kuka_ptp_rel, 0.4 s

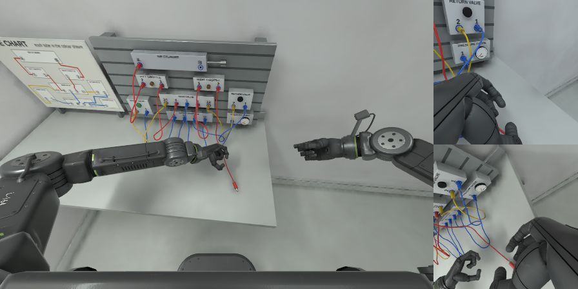R joints 0 84 -15 116 125 -42 73, 431 -239 218, -1 99 -11, 58 -8 -81, 14, tips 14 21 91, 14 58 92, 5 37 62, -8 34 56, -18 33 50. L joints 62 40 -91 109 52 -26 74, 447 -35 102, -28 -65 -70, -93 37 4, 14, tips 14 -21 90, 14 -58 92, 6 -36 63, -8 -34 55, -18 -33 50. Torso joints 708. Base. Head 0 52. Camera 128 -1 612, 62 0 -78, 0 -100 0

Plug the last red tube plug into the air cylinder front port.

R: PTP_REL {A1 -0.08, A2 0.14, A3 0.07, A4 0.10, A5 0.10, A6 0.10, A7 -0.01}
R: GRIP(14.7)
L: PTP_REL {A1 11.71, A2 -11.26, A3 -16.61, A4 -8.24, A5 18.17, A6 3.30, A7 -29.09}
L: GRIP(14.3)
